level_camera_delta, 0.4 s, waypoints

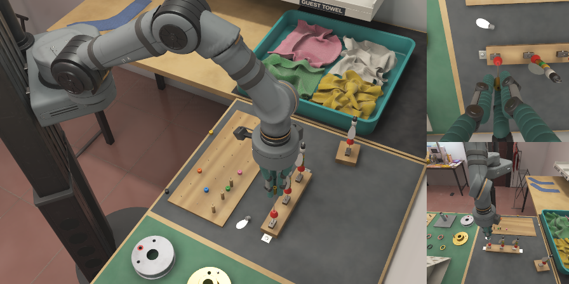R 67 932 651, 0 100 0, -16 0 99, 12. Base. Camera 1908, -7 75 66, 100 9 0

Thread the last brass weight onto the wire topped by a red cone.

R501545500500500500495
